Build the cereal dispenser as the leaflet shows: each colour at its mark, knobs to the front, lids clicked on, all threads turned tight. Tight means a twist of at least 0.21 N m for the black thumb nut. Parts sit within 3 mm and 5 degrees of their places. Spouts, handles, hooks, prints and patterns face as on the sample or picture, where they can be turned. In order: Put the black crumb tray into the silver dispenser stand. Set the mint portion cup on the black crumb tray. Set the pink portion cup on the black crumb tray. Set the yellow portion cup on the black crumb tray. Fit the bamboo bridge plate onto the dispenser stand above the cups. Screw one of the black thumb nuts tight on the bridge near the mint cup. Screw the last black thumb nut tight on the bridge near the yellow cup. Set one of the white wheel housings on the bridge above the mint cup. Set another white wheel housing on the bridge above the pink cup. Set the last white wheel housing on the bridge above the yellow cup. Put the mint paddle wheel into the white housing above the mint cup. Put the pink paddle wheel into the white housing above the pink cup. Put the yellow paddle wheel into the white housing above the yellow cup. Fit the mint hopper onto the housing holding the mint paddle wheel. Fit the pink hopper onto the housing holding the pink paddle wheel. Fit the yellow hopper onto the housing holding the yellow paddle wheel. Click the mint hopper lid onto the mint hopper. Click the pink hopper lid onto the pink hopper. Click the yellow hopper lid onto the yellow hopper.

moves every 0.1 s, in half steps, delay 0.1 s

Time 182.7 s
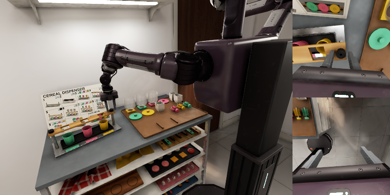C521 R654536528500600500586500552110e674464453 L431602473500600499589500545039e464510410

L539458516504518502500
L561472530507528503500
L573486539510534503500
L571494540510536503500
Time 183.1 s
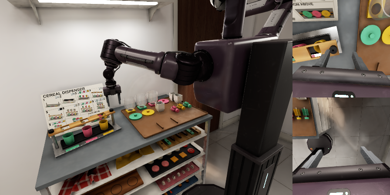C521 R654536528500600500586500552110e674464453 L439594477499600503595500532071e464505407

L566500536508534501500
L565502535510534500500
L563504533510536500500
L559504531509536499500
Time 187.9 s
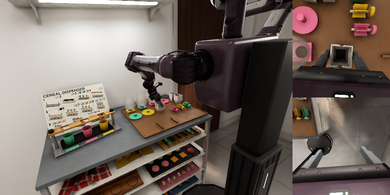C521 R654536528500600500586500552110e675464453 L518622520539591517539500408057e483522440

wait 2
L499498496500500500493
L499498496500500500504
hold
L499498498
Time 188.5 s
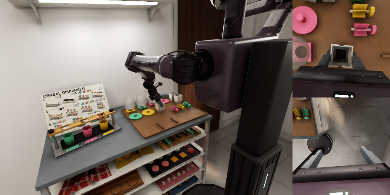C521 R655536528500600500586500552110e675464453 L519622520539591517539500408055e483521440

hold
hold
hold
L499484496
L498468497
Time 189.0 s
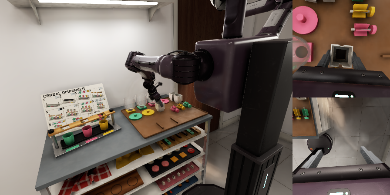C521 R655536528500600500586500552110e675464453 L519622520539591517539500408055e483522440

L494440495500494500500
L486418491500486500500
L469408481500480500500
L453412470500478500500
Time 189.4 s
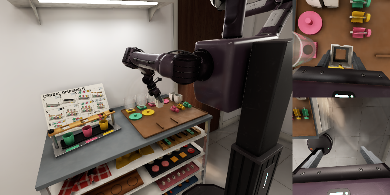C521 R655536528500600500586500552110e675464453 L517610519537591519544500410055e480515436

L438422459500476500500
L426436452499474498500
L419448450500470497500
L415456448500470500500
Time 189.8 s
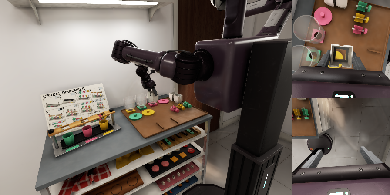C521 R654536528500600500586500552110e675464453 L504593512533591525560500420055e470506421

L413464445500470500500
L412472443500468500500
L409478442500466500500e483498429
L408480441498466501500
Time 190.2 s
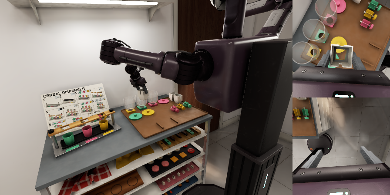C521 R654536528500600500586500552110e675464454 L485585500527590533577500437055e463505402

L409484442500466500500
L407488444500464500500
L406490442500464500500
L408492441500464500500
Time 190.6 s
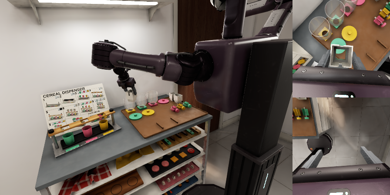C521 R654536528500600500586500552110e674464454 L464581488517590539591500460055e460507386

L408494441498464501500
L407494439498464501500
L406494442500464500500
L406494442500464500500
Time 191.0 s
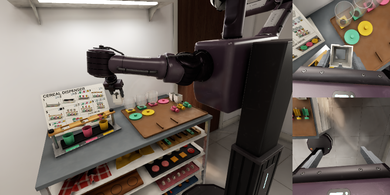C521 R654536528500600500586500552110e674464454 L443580475506591542599500486055e460512374

L407496439500464500500
L409496440500466500500
L409494440498466501500
L408494441500466503500
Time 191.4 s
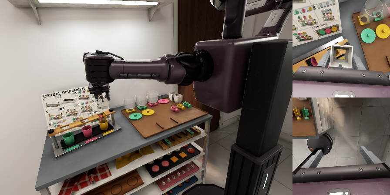C521 R654536528500600500586500552110e674464454 L422580462495590542599499513055e461516367

L408496441500468503500
L409496440500470500500
L409496440500472500500
L409500440498472501500e497490520
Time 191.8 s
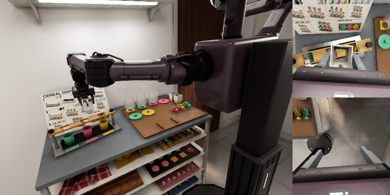C521 R654536528500600500586500552110e674464454 L401579449485591540593499537055e461517366

L411508439500474503500e496486525
L413514442500476503500e495492534
L424528449501480502500e492508543
L441542459500486500500
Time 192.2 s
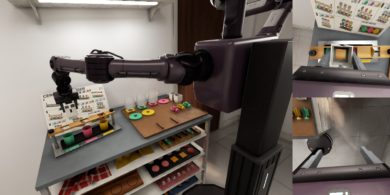C521 R654536528500600500586500552110e674464454 L381581436477591536584500554055e460515371

L464542474498492501500
L487528489
L500512497
hold
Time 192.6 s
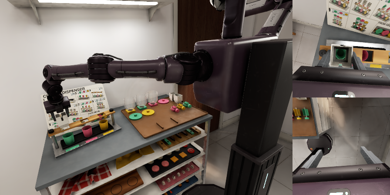C521 R654535528500600500586500552110e674464454 L371590430475591533580500560055e459518378

hold
L504498499
hold
L504500499
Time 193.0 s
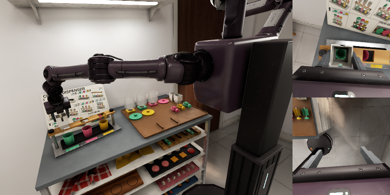C521 R654535528500600500586500552110e674464454 L372590430475591534580500560055e459518378

L504502499
L504504499
L504506499
L504508499
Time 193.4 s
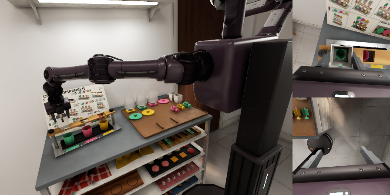C521 R654535528500600500586500552110e674464454 L372591430475591534580500560055e459518378

L504510499
L504508499
L503508498
L503508498
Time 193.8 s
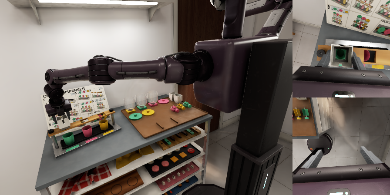C521 R654535528500600500586500552110e674464454 L372594431475591534580500560055e459519377

L503508498
L504508499
L504508499
L503506498
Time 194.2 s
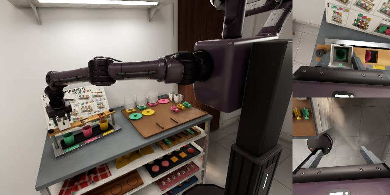C521 R654535528500600500586500552110e674464454 L372596430475591534580500560055e459520377

L502504499
L503504498500498500500
L502498499500500500500
L502498499
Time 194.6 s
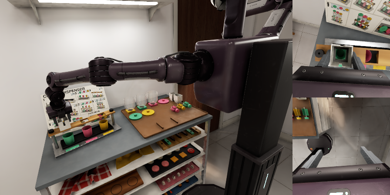C521 R654536528500600500586500552110e674464454 L372597430474591534580500560055e458520378

hold
hold
hold
hold
L506498498
